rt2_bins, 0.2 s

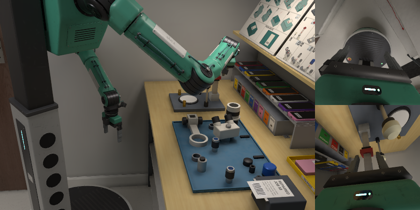R 708 -256 974, 35 47 -81, -80 60 0, 52. L 269 46 652, 0 0 -100, 0 -100 0, 110. Base. Camera -518 -1132 1494, 62 66 -43, 73 -68 2

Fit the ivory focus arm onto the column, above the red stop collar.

0 103 112 139 128 128 128 135 128 128 128 128 128 128 0 128 128 128
